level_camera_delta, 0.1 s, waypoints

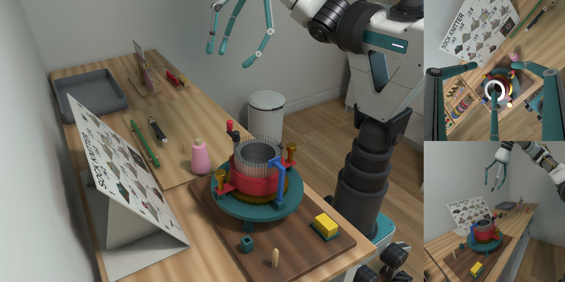R 19 269 704, -41 88 -22, 70 46 54, 85, tips 0 -49 199, 42 25 199, -42 24 199. Base. Camera 648, -3 58 81, 100 5 0

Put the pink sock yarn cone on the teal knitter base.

R454568545509468517501t500500500i500500500m499500500 B500499500
